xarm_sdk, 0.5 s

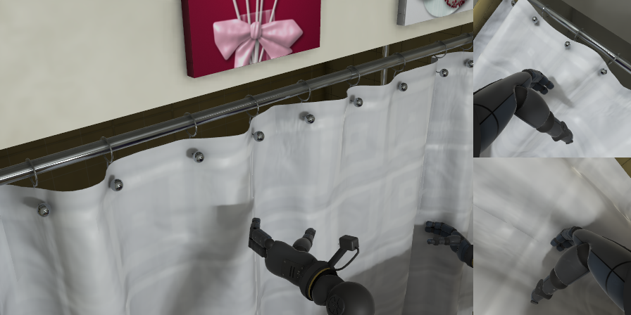R 498 -329 1385, 81 58 7, 58 -80 -14, 83, tips 17 -11 104, 26 92 107, 7 92 107. L 368 355 1750, 76 -64 -6, -65 -75 -12, 83, tips 17 8 105, 26 -90 107, 7 -90 107. Camera -248 895 2282, 73 -53 -42, -60 -80 -4
right.set_servo_cartesian([498.4, -328.6, 1385.1, -63.3, -81.0, -81.1])
right.set_gripper_position(850)
right.move_thumb(16.7, -10.8, 104.2)
right.move_index(26.3, 91.7, 106.6)
right.move_middle(7.2, 91.7, 106.6)
left.set_servo_cartesian([368.0, 355.5, 1749.7, -117.9, -82.2, -102.4])
left.set_gripper_position(850)
left.move_thumb(16.9, 8.4, 104.9)
left.move_index(26.3, -89.9, 106.7)
left.move_middle(7.2, -89.9, 106.7)

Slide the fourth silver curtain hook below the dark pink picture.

right.set_servo_cartesian([498.3, -329.0, 1385.1, -63.3, -81.0, -81.1])
left.set_servo_cartesian([364.8, 394.8, 1828.3, -137.6, -73.8, -66.9])
left.set_gripper_position(711)
left.move_thumb(17.0, -0.9, 106.6)
left.move_index(26.3, -82.4, 106.7)
left.move_middle(7.2, -84.1, 106.7)
